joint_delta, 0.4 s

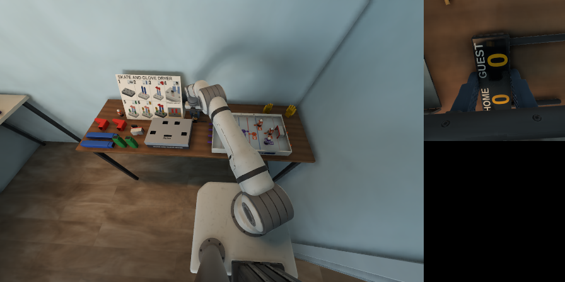R joints -26 74 52 0 54 27, 702 309 795, 0 -1 -100, -1 -100 1, 39. Torso joints 567. Base. Head 3 58. Camera -7 153 1584, 53 2 -85, 5 -100 0

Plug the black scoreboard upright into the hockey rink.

R500462521500517500491 B500500500
